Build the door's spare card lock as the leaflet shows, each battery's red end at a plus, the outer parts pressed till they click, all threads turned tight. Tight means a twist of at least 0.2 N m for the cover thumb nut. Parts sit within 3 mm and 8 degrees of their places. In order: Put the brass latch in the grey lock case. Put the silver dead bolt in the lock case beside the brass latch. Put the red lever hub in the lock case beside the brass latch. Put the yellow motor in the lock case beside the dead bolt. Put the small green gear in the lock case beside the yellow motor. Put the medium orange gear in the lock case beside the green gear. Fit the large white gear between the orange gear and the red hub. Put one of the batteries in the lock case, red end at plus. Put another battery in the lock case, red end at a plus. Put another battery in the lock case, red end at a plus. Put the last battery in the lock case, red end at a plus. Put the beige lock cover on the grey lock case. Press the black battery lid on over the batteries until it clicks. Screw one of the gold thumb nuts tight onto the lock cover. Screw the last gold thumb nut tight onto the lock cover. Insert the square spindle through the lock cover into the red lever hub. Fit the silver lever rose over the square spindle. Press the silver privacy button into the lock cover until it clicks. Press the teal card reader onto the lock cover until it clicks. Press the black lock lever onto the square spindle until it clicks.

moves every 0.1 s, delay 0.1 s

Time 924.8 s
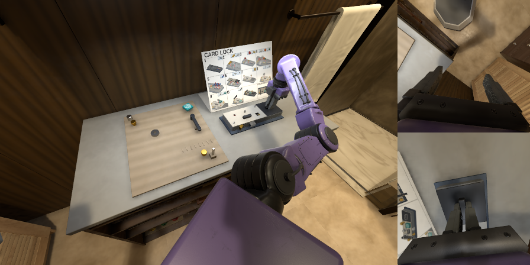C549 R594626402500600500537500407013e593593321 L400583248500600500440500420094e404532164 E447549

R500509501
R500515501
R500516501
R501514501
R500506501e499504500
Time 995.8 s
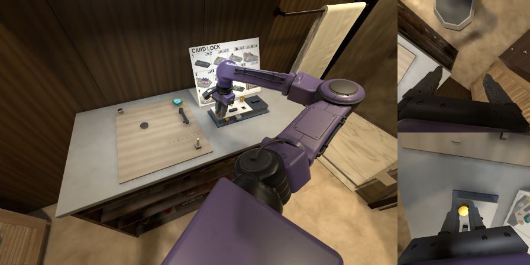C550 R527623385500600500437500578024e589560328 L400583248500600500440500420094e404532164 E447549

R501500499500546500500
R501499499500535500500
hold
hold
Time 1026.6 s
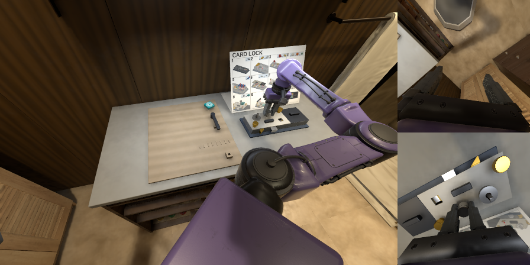C549 R586623386500600500400500505024e603573304 L400583248500600500440500420094e404532164 E447549

R500506500
R500508500
R500506500
R500504500
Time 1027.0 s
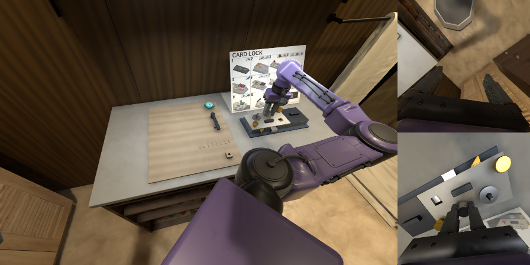C549 R586624386500600500400500505024e603573304 L400583248500600500440500420094e404532164 E447549

hold
hold
hold
R500500500500500500510
R500500500500500500508
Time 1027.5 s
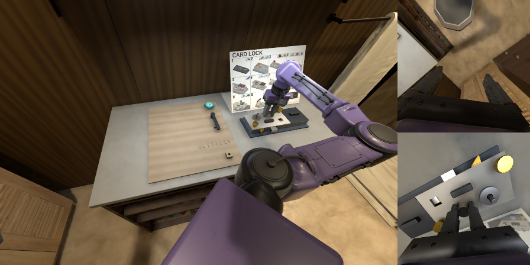C549 R586625386500600500400500505024e603573304 L400583248500600500440500420094e404532164 E447549

hold
hold
R500499500
R500494500
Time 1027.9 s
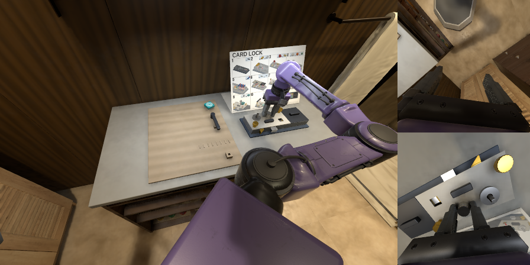C549 R586625386500600500400500505032e603573304 L400583248500600500440500420094e404532164 E447549

R500489500
R500484500
R500483499
R500487500
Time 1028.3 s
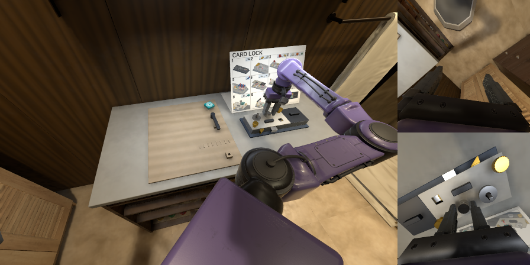C549 R586621386500600500400500505032e603572304 L400583248500600500440500420094e404532164 E447549

hold
R500497500
hold
hold
hold
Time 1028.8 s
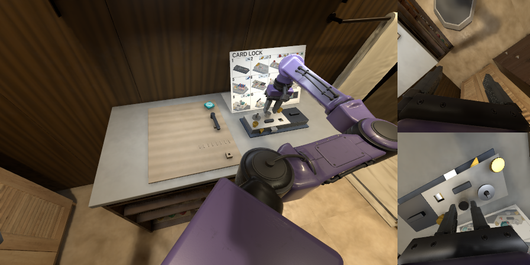C550 R586619386500600500400500505032e603571304 L400583248500600500440500420094e404532164 E447549

R500500500500500500467
hold
R500500500
hold
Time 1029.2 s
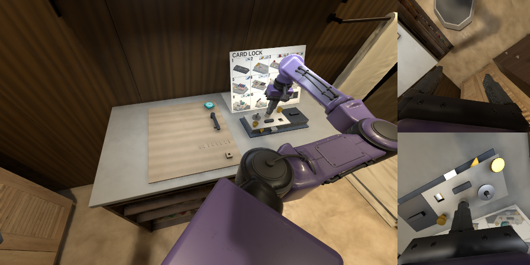C549 R586620386500600500400500505000e603571304 L400583248500600500440500420094e404532164 E447549

R500503500
R500509500
R500514500
R500518500
R500518500e501511499
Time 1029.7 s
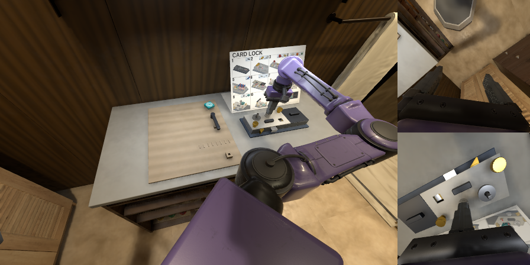C549 R586621386500600500400500505000e603571304 L400583248500600500440500420094e404532164 E447549

Re500509500
R500514500
R500509500
R500503500
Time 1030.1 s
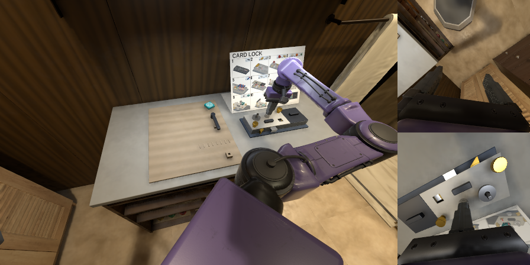C549 R587621387500600502400500505000e604573305 L400583248500600501440500420094e404532165 E447549

R500497500
R500494500
hold
R500494499500500500533
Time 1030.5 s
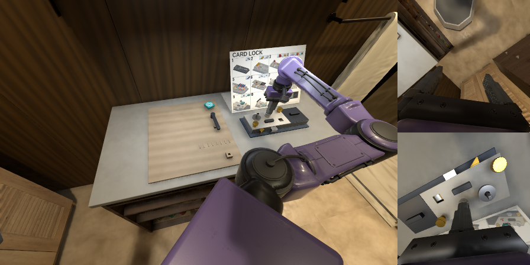C550 R586620386500600500400500505000e603571304 L400583248500600500440500420094e403532163 E447549

hold
hold
hold
R500503500
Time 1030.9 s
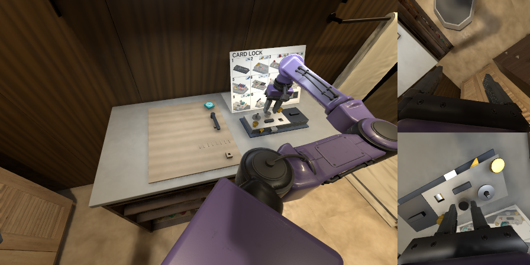C549 R586619386500600500400500505033e603571304 L400583248500600500440500420094e404532164 E447549

R500507500
R499512500
R500515500
R500514500
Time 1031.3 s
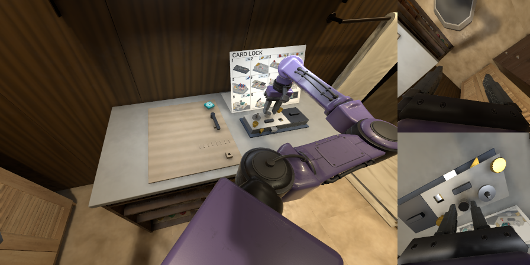C549 R586621386500600500400500505033e603572304 L400583248500600500440500420094e404532164 E447549

hold
R500504500
hold
hold
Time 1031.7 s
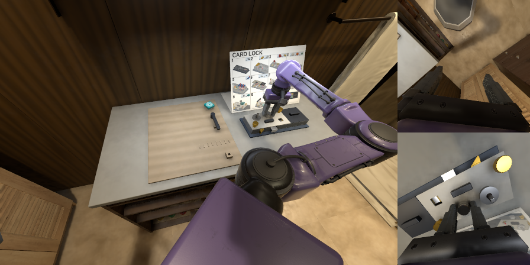C550 R586625386500600500400500505033e603573304 L400583248500600500440500420094e403532164 E447549

R500500500500500500467
hold
hold
hold
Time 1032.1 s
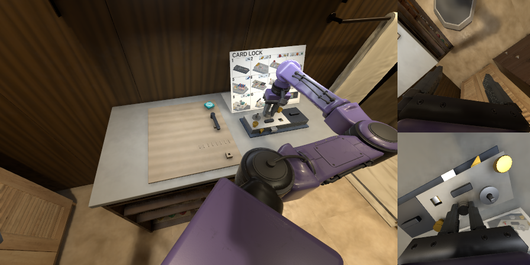C550 R586625386500600500400500505024e603573304 L400583248500600500440500420094e403532164 E447549

hold
hold
R500498500
R500497500
R500496500
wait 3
R500496500501500500510
R500496500501500500505
hold
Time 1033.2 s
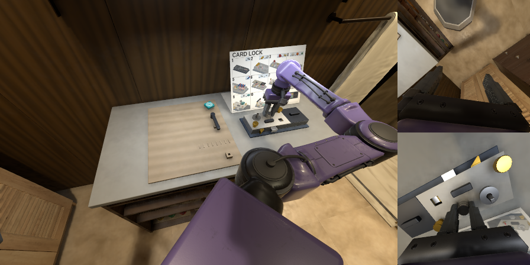C550 R586624386500600500400500505032e603572303 L400583248500600500440500420094e403532163 E447549

hold
R498494500
R496483500500499500500e499495503
R483476499500497500500e498492505
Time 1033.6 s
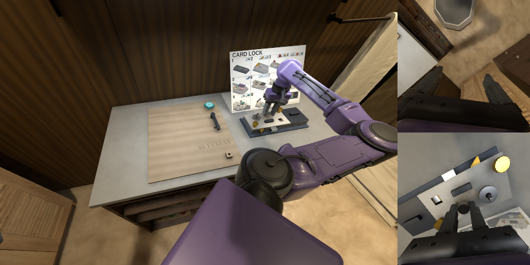C550 R586623386500600501400500505029e603572303 L400583248500600500440500420094e403532164 E447549

R464476497500492500500e497491508
R442483494500488500524e495493514
R426489492500484500500e493494519
R416494492499483500500e490496526
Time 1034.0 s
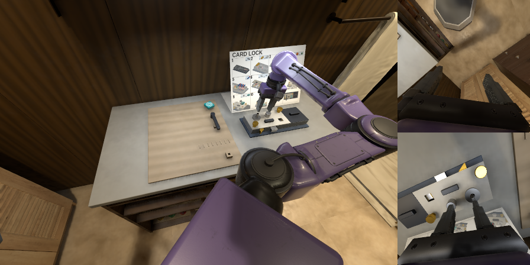C549 R572616385500600501400500494053e602570307 L400583248500600500440500420094e404532164 E447549

R413497493499482500500
R411499499500481500500
R412500507500481500500
R416501521500481501500
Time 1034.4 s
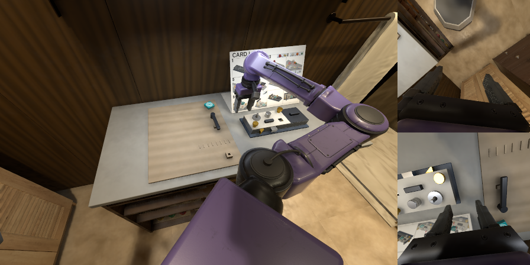C549 R548615384501600500403501477053e599569315 L400583248500600500440500420094e404532164 E447549

R422502536500482501500
R433506551500482501500
R444512563500481500500
R458521565500482500500
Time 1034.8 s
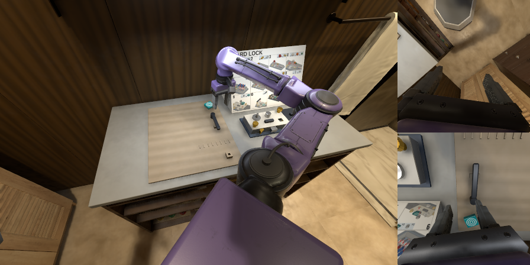C549 R523616397500600500410500456053e581572338 L400583248500600500440500420094e404532164 E447549

R472530557501484500500
R484530542501488500500
R494522525
hold
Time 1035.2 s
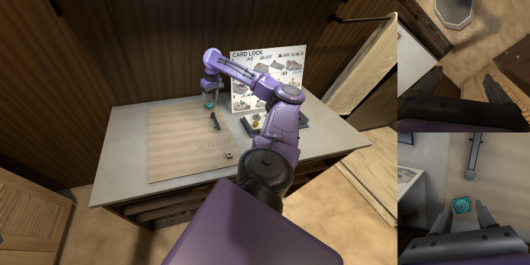C550 R515625412500600499418500443053e568575347 L400583248500600500440500420094e404532163 E447549

hold
hold
R501500501501500500500
hold
R500500500
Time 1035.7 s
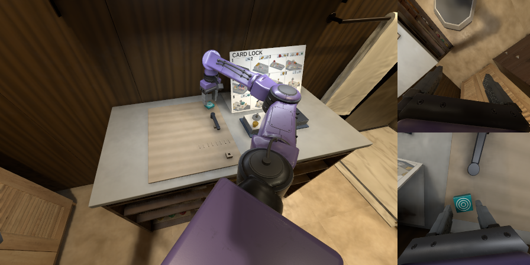C549 R515626413500600500418500443053e567575348 L400583248500600500440500420094e404532164 E447549

R500501500
R500508500
R501516500
R501520500
R501519500
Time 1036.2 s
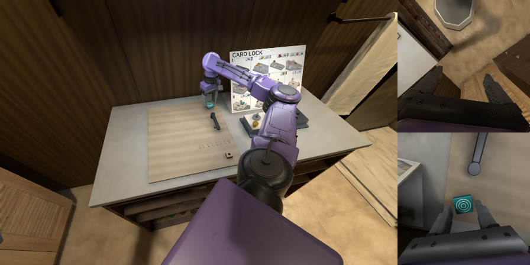C549 R515629413500600500418500443053e567575348 L400583248500600500440500420094e404532164 E447549

hold
hold
hold
R500500500500500500460
